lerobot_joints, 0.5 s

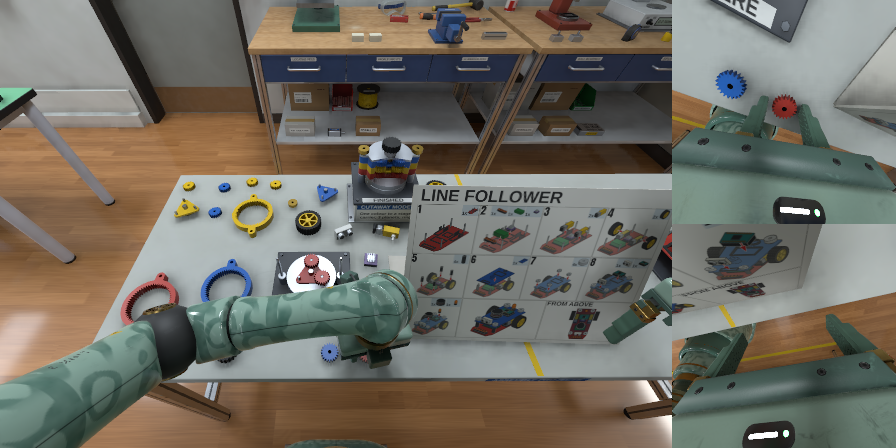R joints -6 52 26 115 164 164 111, 298 -496 115, -11 0 -99, 1 -100 0, 110. L joints 47 3 -79 101 88 -130 -34, 299 -58 16, 0 0 -100, 20 -98 0, 43. Torso joints 336. Base. Head 0 50. Camera 144 0 568, 64 0 -77, 0 -100 0
{"right_j1.pos": -6.4, "right_j2.pos": 51.6, "right_j3.pos": 26.1, "right_j4.pos": 114.8, "right_j5.pos": 164.1, "right_j6.pos": 163.8, "right_j7.pos": 110.6, "right_grip.pos": 100, "left_j1.pos": 46.7, "left_j2.pos": 2.5, "left_j3.pos": -79.3, "left_j4.pos": 101.5, "left_j5.pos": 87.6, "left_j6.pos": -130.2, "left_j7.pos": -33.5, "left_grip.pos": 39, "t1.pos": 335.8, "forward.pos": 0.0, "left.pos": 0.0, "turn_left.pos": 0.0, "pan.pos": 0.1, "tilt.pos": 50.0}

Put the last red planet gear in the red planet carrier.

{"right_j1.pos": -6.4, "right_j2.pos": 51.6, "right_j3.pos": 26.1, "right_j4.pos": 114.8, "right_j5.pos": 164.1, "right_j6.pos": 163.8, "right_j7.pos": 110.6, "right_grip.pos": 100, "left_j1.pos": 46.5, "left_j2.pos": 2.5, "left_j3.pos": -79.4, "left_j4.pos": 101.3, "left_j5.pos": 87.3, "left_j6.pos": -130.0, "left_j7.pos": -33.8, "left_grip.pos": 1, "t1.pos": 335.8, "forward.pos": 0.0, "left.pos": -0.1, "turn_left.pos": 0.0, "pan.pos": -0.1, "tilt.pos": 50.1}
